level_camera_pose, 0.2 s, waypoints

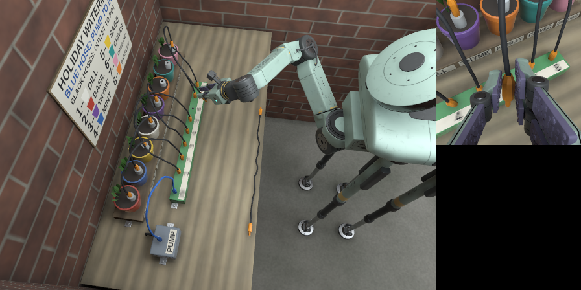R -58 939 700, -59 68 43, 58 -1 82, 14. Base. Camera 1131, 0 89 45, 100 0 0
R485735425441568543558499582014 B500500500

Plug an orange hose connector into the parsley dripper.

R478733434430555545553499585000
